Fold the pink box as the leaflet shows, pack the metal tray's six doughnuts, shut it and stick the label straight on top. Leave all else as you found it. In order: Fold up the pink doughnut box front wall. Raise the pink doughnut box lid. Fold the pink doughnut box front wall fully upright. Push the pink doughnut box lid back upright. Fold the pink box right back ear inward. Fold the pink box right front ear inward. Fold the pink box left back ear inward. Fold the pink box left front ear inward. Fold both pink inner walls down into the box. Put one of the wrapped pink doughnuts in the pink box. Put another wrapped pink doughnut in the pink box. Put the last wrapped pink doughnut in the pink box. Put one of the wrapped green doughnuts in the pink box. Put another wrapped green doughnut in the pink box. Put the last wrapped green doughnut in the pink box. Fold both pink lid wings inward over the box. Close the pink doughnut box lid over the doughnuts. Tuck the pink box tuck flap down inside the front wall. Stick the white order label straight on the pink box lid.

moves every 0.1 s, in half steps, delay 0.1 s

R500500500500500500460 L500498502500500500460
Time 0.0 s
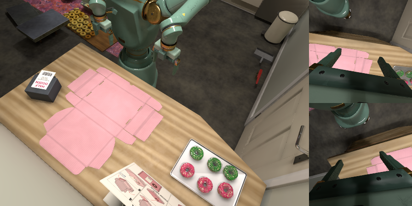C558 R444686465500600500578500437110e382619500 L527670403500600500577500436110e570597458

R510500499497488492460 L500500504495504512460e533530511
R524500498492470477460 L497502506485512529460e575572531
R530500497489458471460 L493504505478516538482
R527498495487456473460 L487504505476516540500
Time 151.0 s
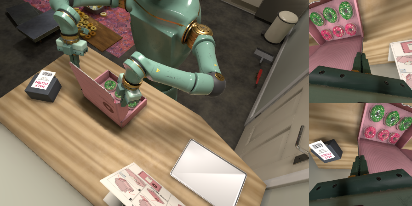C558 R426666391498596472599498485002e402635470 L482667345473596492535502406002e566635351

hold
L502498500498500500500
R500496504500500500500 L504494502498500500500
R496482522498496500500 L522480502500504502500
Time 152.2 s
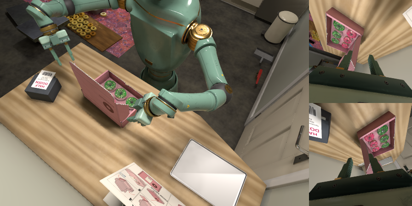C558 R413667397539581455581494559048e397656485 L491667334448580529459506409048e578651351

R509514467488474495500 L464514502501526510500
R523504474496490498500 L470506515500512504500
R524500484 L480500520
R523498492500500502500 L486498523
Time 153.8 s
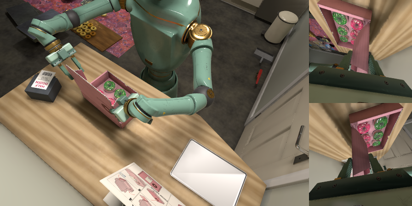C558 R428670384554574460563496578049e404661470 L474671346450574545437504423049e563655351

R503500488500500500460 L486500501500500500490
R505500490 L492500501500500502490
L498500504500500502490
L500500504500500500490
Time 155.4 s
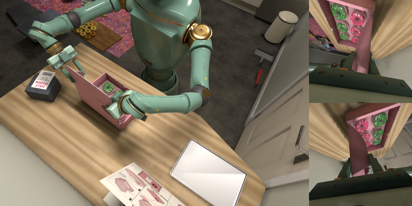C558 R431669379553575460563496578048e406660466 L469670348450574544437503422034e559655352

R513490491498500500506 L500498504500500500506
R513490491498500500506 L500500504500502500506
R513490493500500500506 L500500504500502498506
R511490495500500500506 L500500504498502498506
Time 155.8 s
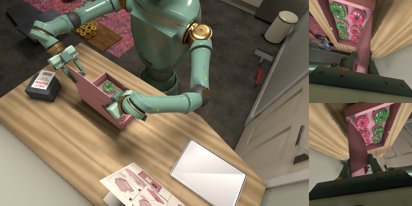C558 R433668378553575460563496578045e407659464 L469669348449573545437503422030e559655352

R506492497498500500506 L502500504498502498506
R504494498498500500506 L502502504498502498506
R500496500500500500506 L502502502498500498506
R500498502500500500506 L502502502498500496506
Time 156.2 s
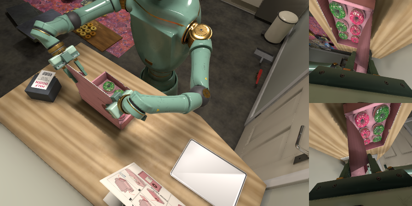C558 R434667377554574460563496578041e407659463 L469669348448573544437503422028e559655352

R500498502500500500506 L502500500498502496506
L502500502498502498506
L502500502498500498506
R500496502500502502506 L502500502500500498506
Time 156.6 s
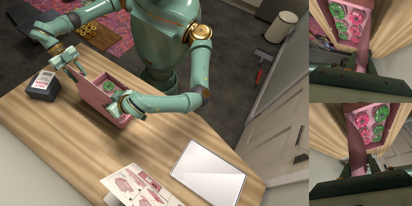C558 R434667377554574460563496578041e407659463 L469669348449574544437503422025e559655352

L502500502500502498506
L502500502500502498506
R500498500498500500500 L502500500498500496506
L502500502498500496506
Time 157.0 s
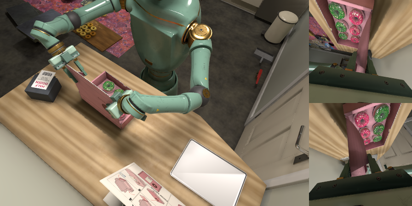C558 R434667377554574460563496577041e407659463 L469669348449573544437503422022e559655352

L502500502500502498506
L502500502500502498506
L502500502500500498506
R500496502500500502506 L502498502500500498506
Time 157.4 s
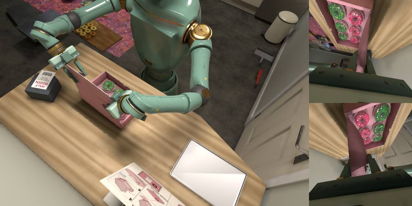C558 R434667377554574460563496578041e407659463 L469669348449574544437503422019e559655352

L502498502500502498506
L502500502500502498506
R500498500500500502504 L502500502500500498504
R502496498 L504500502500500498504
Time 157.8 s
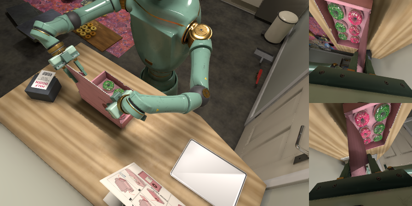C558 R434667377554574460563496578040e407659463 L469669348449574544437503422012e559655352

R504496496 L502498502500502498504
R506496497
R508496497498500502504 L502500504500502498504
R508496497498500502504
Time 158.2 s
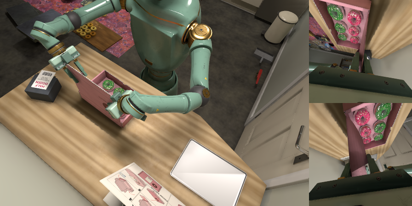C558 R435667376554574460563496578036e407658462 L469669348449574544437503423009e559655352

R506496497500500500504 L502498502500500498500
R504496496500500500504
R504498498500500502504
hold
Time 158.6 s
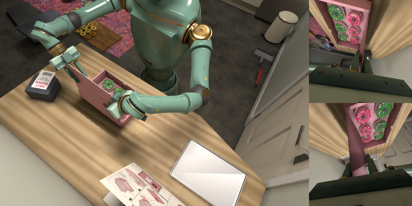C558 R435666375554574460563496578032e408658462 L469669348449574545437504423009e559655352

R504500500502500502504
hold
R504500500502500500504
R504500502502500502504
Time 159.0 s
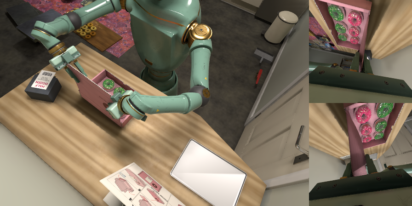C558 R435666375555573459563496578028e408658462 L469669348450574545437504423009e559655352

R504500500502500502504
R504502500502500502504
R504502500502500504490 L498498502498500500490
R502502500502500504490
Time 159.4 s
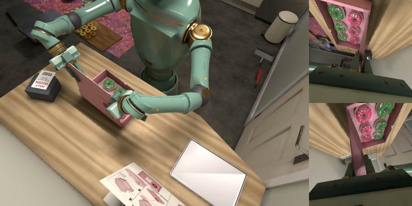C558 R435666375555573459563496578019e408658462 L470669348450574545436504423009e559655352

R504502500502500502492
R504502500502500502492
R504502500504500502495
R504502500504500502495 L498498502
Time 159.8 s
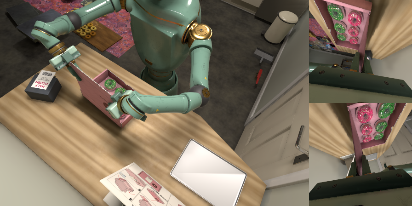C558 R435666375555573459563497578009e408659462 L470669348450574545436503424009e558655352

R504502500502502502495
hold
hold
R504502500502502502510 L498498502500496500510
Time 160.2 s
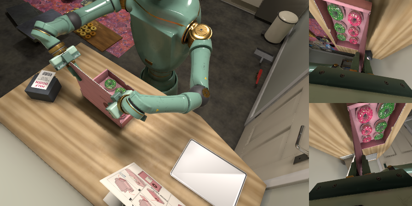C558 R435666376555573459563497578009e408659462 L470669348450574545436503424009e558655352

R504502500502502502509
hold
R502500498502500502500
R496504502 L502502498
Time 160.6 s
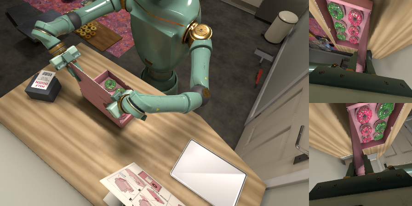C558 R436666376554573459563496577019e408659462 L469669348450574544437503423019e559655352

R485512515 L513504489502500498500
R474518524502500500500 L524506482
R467514527 L530504483500498498500
R467512531502500500500 L532504485
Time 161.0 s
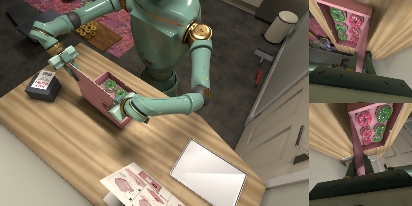C558 R431669379554574460563496578019e406660466 L474671345450574545437505423020e561655351

R468508535 L530502483
R468504535502500500508 L528500483500500500515
R467502533 L528498483
R463492533500500500525 L530492479500500500518
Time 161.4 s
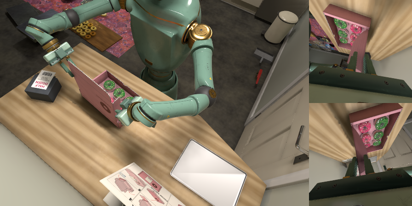C558 R424670386554574460563495577027e403661471 L479671342450574545437505422033e565655351

R454472536 L535478473
R459444528502502504500 L534484465
R482404502503504514500 L518518456498500502500
R513380471506506521500 L498560454496500502500
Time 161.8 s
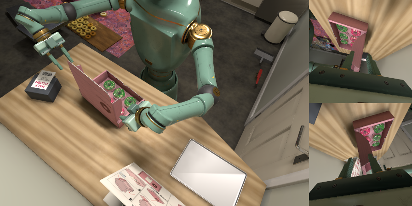C558 R415661392551576460564497577045e400656476 L486669334450574544437504422038e568653351

R543380448512504523500 L475594465496500504500
R565400434518500522500 L462610482
R582430424522498522500 L460612502496500502500
R585466430520496520500 L464600515496498502462
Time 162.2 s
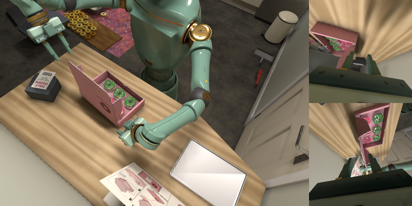C558 R428636377537588471565498576045e415625454 L479693329449574543436501423038e560664353

R567510452517496512500 L476576520
R539534476510496505500 L484548521
R515526491504498502500 L491522511498500500500
hold
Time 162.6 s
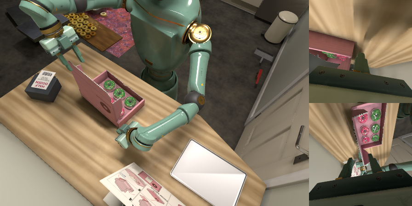C558 R438640370532593480563495578045e426622445 L475704332448574542437500422000e559670355

R502498500 L502498502
hold
hold
hold
hold
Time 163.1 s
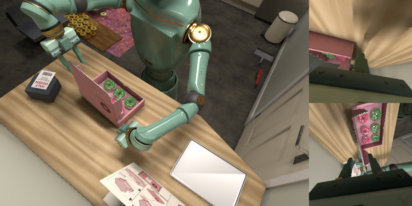C558 R438640370532593480563495578045e426622445 L475704332448574542437500422000e559670355

R502508502 L487510513500502500500
R504518504498502500500 L471522525
R504524504 L467528531500502500500
R506524505498502502500 L471526529500504500500
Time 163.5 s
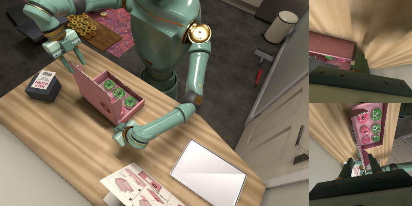C558 R438643370531593479564496577045e424624446 L471708335449574543436500423000e557672356

R508524503 L482520524
R506524503498502502500 L492510517
R504520504 L502504516
R504516504500502500460 L509500515e522500496
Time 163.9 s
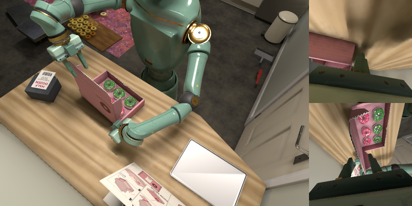C558 R440648371530593477565498576045e420629448 L468712340449574544435500424000e555675358

R502510502500500500460 L509498509e517498496
R502502500500500500462
hold
hold
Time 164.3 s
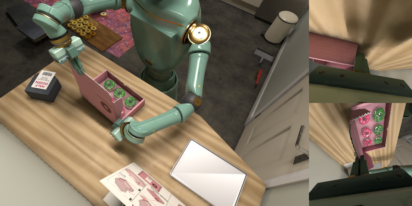C558 R440650371530593477565498576003e419631448 L469712342449574544435500424000e558675357

hold
R502498502496500504500
R507500509480500518500
R512502517463500533500
R516504522454500540500e456548544
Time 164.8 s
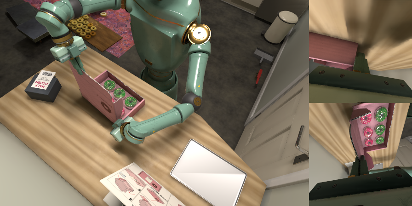C558 R440650371524592471565507576002e416633451 L469712342449574544435500424000e557675357

R514506519452500542500
R513510515452500542500 L500500502
R513512515452500542500
R513514515454500540500
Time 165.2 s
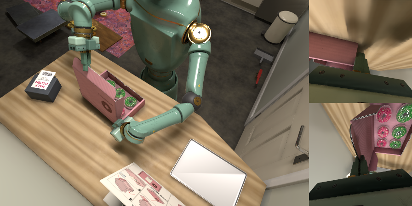C558 R444651376494576435553558562003e407645462 L469712342449574544435500424000e557675357

R513514513454500540500
R511516511454500542500
R509518509454500542500
R509518509452500542500
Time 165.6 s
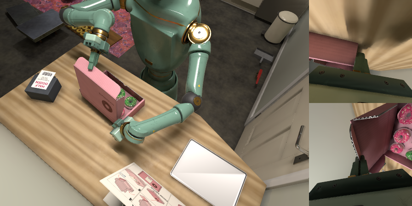C558 R447654380475543413530589535003e405658466 L469712342449574544435500424000e557675357

R507518509452500542500
R507518509454500542500
R505516507460500534500
R498502500498502504500
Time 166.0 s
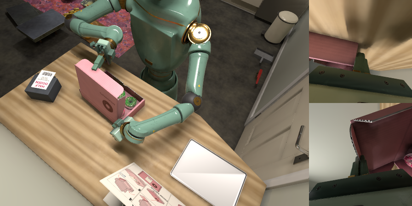C558 R449657381469506405504600505003e406668470 L469712342449574544435500424000e557675357

R491488491537502469500e500470476
R487482487553502455500e499446466
R485482485555502455500e501436466
R485484485555502455500e503432470
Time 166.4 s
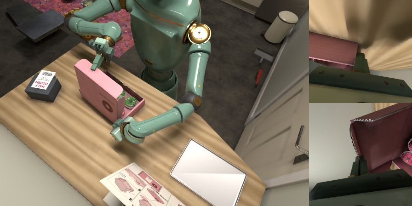C558 R447656380471527408519596522003e406663467 L469712342449574544435500424000e557675357

R487486487548500456522e504434476
R495492493529500473500
hold
hold
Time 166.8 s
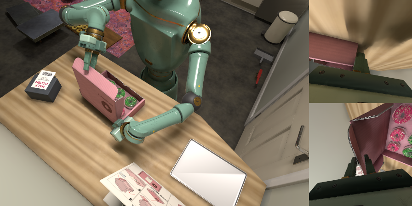C558 R445653377484563424544573552025e406651462 L469712342449574544435500424000e557675357

R502494504500500500500
R502478520502500498500 L496498496
R504454539504500496500 L493500491
R502430538509500493500 L491498491
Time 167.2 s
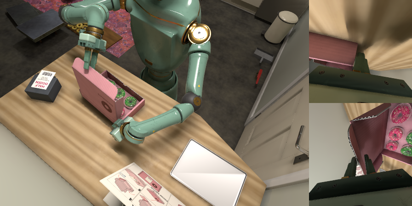C558 R445649380485564425545572553025e405645464 L468712341449574544435500424000e556675357

R500418522515498489500 L489498487
R491434491526498480500 L490496481498500500500
R483460464535498473500 L494494477
R487488446537498471500 L502490478498500498500
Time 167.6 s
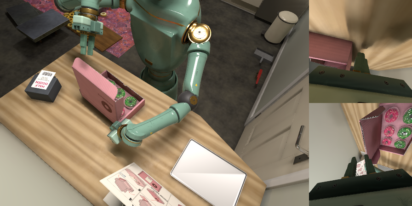C558 R444636383492574433551561561025e406633463 L466711338449574544435500424000e552673357

R498506440535500473476 L510486481
R510524437533504475500 L515486485496500498500
R520538442530506477500 L517486490
R531546473524504484500 L515488493498500498500
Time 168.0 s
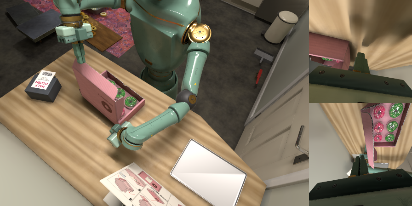C558 R443636370510589457561529574000e418626451 L468709334450576543435500424000e551670357

R537548508513504491500 L511488495
R534538527504504496500 L502492502496500496500
R529524533 L491496507493500493500
R536520542e476520518 L485498511493500491500
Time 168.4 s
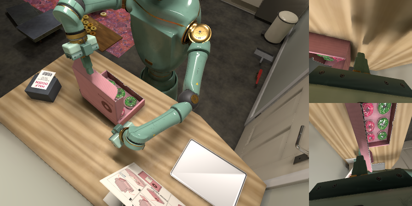C558 R451646368517593467565514575000e421629447 L470707333452578541435500424000e552669356

R545520553e476520518 L483498510491500489500
R547524557496500504500e476516520 L483498512491500489500
R545530555491500507500 L483498512489500489500
R545536553491498509500 L483496512489500487500
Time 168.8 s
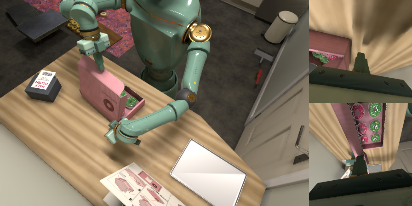C558 R461651380515592464565518574000e414633453 L466707335459584535435500424000e547667356

R543540550491498509500 L481496512491500487500
R540544548491500507500 L481498510491500489500
R538548544491500507500 L483498510491500489500
R534548540493498507500 L487498509491500491500
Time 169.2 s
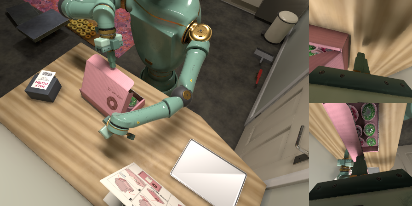C558 R469660390509590458563527573000e412636455 L462707337466589529435500424000e543664357

R531544535493498507500 L485496513493500493500
R520532524 L473500532496500496500
R511522513500500502500 L457502552498500498500
R507520509500500502500 L452502560
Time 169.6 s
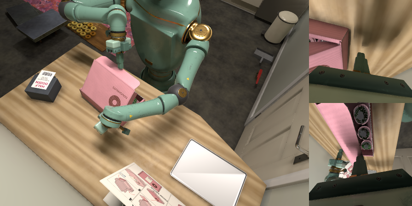C558 R475669397505588453561534571000e411639456 L457706341471593525435500424000e538663358

R507520509e502520496 L456500560
R507522509498500502500 L471500545
R509524511 L487502531
R509522509498500502500 L497502528
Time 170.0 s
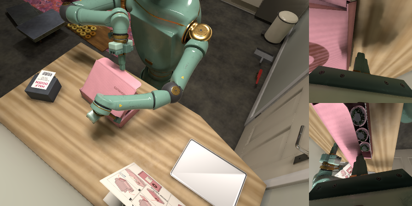C558 R477673399504588452561536571000e411643455 L448707353472593524435500424000e533664361

R507518509 L501500528
R505514507 L503500526
R503516506 L504500524
R502520502500500502500 L501500514
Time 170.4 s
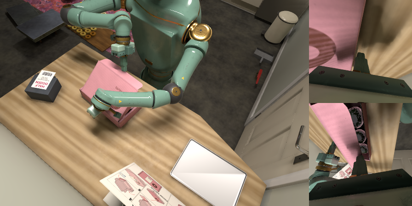C558 R478678400504587451561537570000e412645455 L448708359472593524435500424000e534665361

R496526498
R493530493 L500498502
R491532491
R491530489
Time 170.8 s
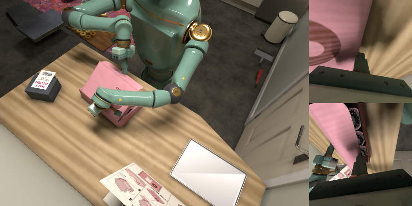C558 R478683400503587451560537570000e412649455 L448708361472593524435500424000e534666361

R491528489
R491530489
R493528491
R494518495
